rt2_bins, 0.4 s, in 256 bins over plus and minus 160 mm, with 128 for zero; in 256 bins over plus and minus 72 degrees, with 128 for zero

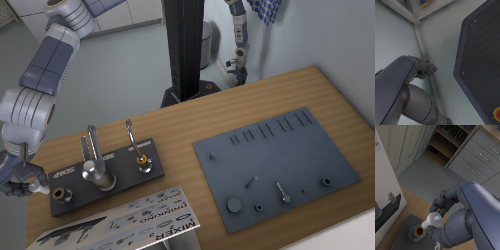R 389 -782 992, 14 -3 -99, -21 -98 0, 20, tips 15 28 124, 24 62 125, 6 63 125, -10 43 56, -22 41 51. L 82 239 436, -49 0 -87, -87 0 49, 96, tips 15 12 123, 21 -106 124, 4 -106 125, -13 -107 122, -28 -104 102. Base. Camera 707 -554 1505, -41 28 -86, 57 82 0

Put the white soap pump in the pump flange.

0 128 127 105 128 128 128 243 127 123 131 129 130 129 128 131 129 128 128 128 128 128 128 128 128 128 128 128 128 0 128 128 128 128 128 128 128 128 128 128 128 128 128 128 128 128 128 128
